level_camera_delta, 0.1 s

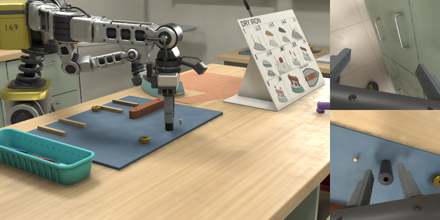R 6 369 1154, 0 100 0, -10 0 -99, 41. L -77 555 1989, 33 91 -25, 32 -36 -88, 110. Base. Camera 1316, 0 29 96, 100 2 0

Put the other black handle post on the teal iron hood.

R500499500500500500467 L500500500
